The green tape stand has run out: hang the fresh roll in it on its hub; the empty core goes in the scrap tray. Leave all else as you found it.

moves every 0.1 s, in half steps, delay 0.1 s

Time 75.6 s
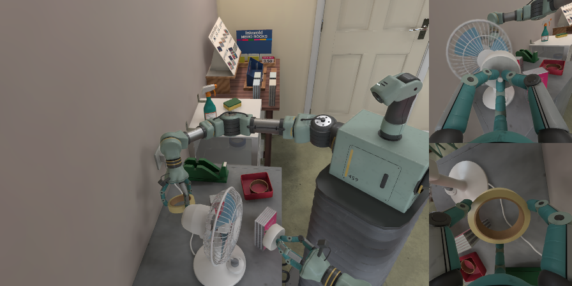C539 R454730453508591458446539574102t500439647i551528647m449528647e510684514 L541711387430500571569474568006t500510646i509495646m490494646e648733331

R539426525471490475500
R532442520478492479500
R520464510
R512484504
hold
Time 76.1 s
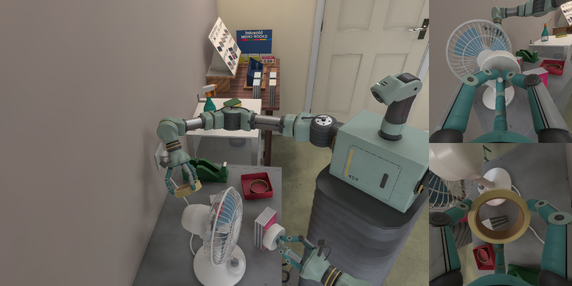C539 R461717457525579444449560562102t500439647i551528647m449528647e511681518 L541711387430500571569474568006t500510646i509495646m490494646e648733331

R504498501500500500500i481493499m519493499
Li491506495m510506494
hold
hold
hold
hold
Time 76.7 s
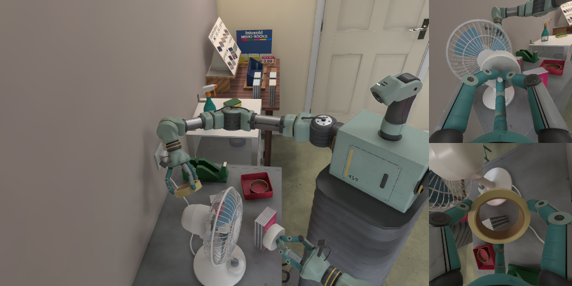C539 R461717458525579444449560562102t500439647i551528647m449528647e511681518 L541711387430500571569474568006t500510646i510495646m490494646e648733331

R504498498
hold
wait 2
B499500499
B492497490
B478492473
